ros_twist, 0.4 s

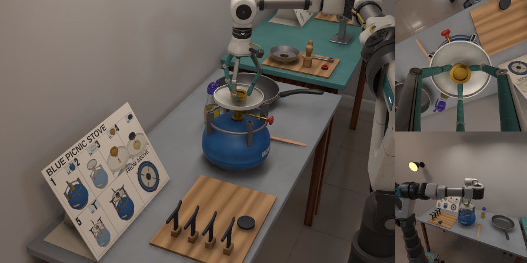R 400 -521 272, -1 0 -100, 94 33 0, 49, tips 0 -32 199, 25 15 198, -29 14 198. Base. Camera 309 1016 1089, 12 -84 -53, -99 -15 1

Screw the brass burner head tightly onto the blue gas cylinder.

twist: {linear: {x: 0.000, y: 0.000, z: 0.000}, angular: {x: 0.00, y: 0.00, z: 0.00}}
gripper: {position: 0.058}
thumb: {thumb_x: 0.003, thumb_y: -0.060, thumb_z: 0.013}
index: {index_x: 0.061, index_y: 0.029, index_z: 0.017}
middle: {middle_x: -0.070, middle_y: 0.047, middle_z: 0.021}
cmd_vel: {linear: {x: 0.000, y: 0.000}, angular: {z: 0.000}}
